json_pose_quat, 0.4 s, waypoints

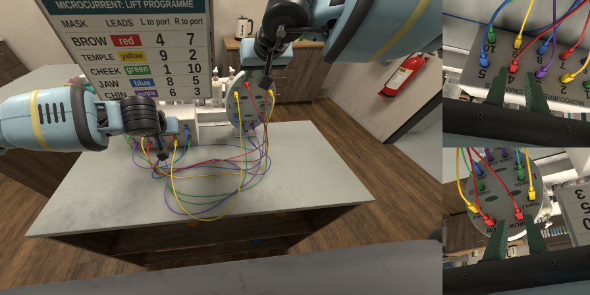R 610 -143 302, 64 1 -76, 0 100 1, 26. L 583 139 133, 64 1 -77, -1 100 0, 26. Base. Camera 164 -8 486, 68 -7 -73, -10 -100 0
{"right": {"position": [0.610, -0.143, 0.302], "rotation": [0.343, -0.001, 0.939, 0.004], "gripper": 0.026}, "left": {"position": [0.583, 0.139, 0.133], "rotation": [0.341, -0.004, 0.940, 0.002], "gripper": 0.026}, "base": [0.000, 0.000, 0.000]}

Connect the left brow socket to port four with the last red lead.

{"right": {"position": [0.534, -0.167, 0.351], "rotation": [0.285, 0.003, 0.958, 0.001], "gripper": 0.040}, "left": {"position": [0.507, 0.163, 0.181], "rotation": [0.280, -0.003, 0.960, 0.005], "gripper": 0.040}}
